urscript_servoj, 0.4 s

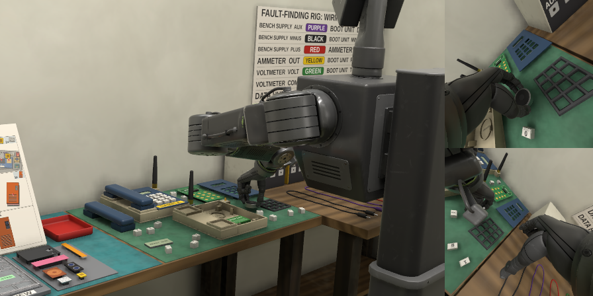R joints 93 84 -107 133 52 -53 52, 434 -285 118, 0 0 -100, 98 17 0, 81, tips 13 -10 103, 18 89 104, 3 90 105, -11 90 102, -24 88 86. L joints 75 -5 -102 82 38 -81 99, 483 -144 24, 0 0 -100, -100 -1 0, 34, tips 13 -15 104, 20 -62 106, 5 -62 105, -8 -34 53, -17 -33 47. Torso joints 698. Base. Camera -624 1063 526, 70 -68 -21, -69 -72 5
servoj([1.6264, 1.4634, -1.8599, 2.3213, 0.9092, -0.9328, 0.9037]) # right
rq_move(0) # right
set_thumb([0.013, -0.010, 0.103]) # right
set_index([0.018, 0.089, 0.104]) # right
set_middle([0.003, 0.090, 0.105]) # right
set_ring([-0.011, 0.090, 0.102]) # right
set_little([-0.024, 0.088, 0.086]) # right
servoj([1.3051, -0.0958, -1.7816, 1.4380, 0.6703, -1.4188, 1.7217]) # left
rq_move(147) # left
set_thumb([0.013, -0.015, 0.104]) # left
set_index([0.020, -0.062, 0.106]) # left
set_middle([0.005, -0.062, 0.105]) # left
set_ring([-0.008, -0.034, 0.053]) # left
set_little([-0.017, -0.033, 0.047]) # left
set_torso([0.698])
set_base([0.000, 0.000, 0.0000])

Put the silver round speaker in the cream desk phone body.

servoj([1.6251, 1.4622, -1.8614, 2.3214, 0.9055, -0.9321, 0.9066]) # right
servoj([1.5619, 0.1102, -1.9242, 1.7423, 0.8316, -1.3388, 1.8453]) # left
rq_move(194) # left
set_thumb([0.014, -0.025, 0.103]) # left
set_index([0.019, -0.057, 0.105]) # left
set_middle([0.005, -0.058, 0.104]) # left
set_ring([-0.008, -0.034, 0.050]) # left
set_little([-0.018, -0.034, 0.044]) # left
set_base([0.000, 0.000, 0.0001])
